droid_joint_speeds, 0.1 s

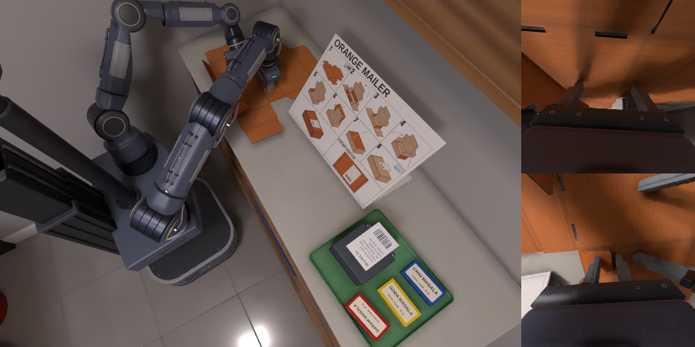R joints -28 67 1 34 -18 89 39, 603 51 22, 0 0 -100, 14 99 0, 28. L joints 11 44 18 69 7 73 -98, 560 118 18, -10 -62 -78, 99 -16 0, 89. Torso joints 374. Base. Camera 240 -570 865, 17 37 -91, 84 -53 -6

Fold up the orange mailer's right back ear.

[-0.01, -0.12, -0.01, -0.05, 0.00, 0.17, -0.05, 0.72, 0.00, 0.00, 0.00, 0.00, 0.00, 0.00, 0.00, 0.18, 0.000, 0.000, 0.000, 0.00]
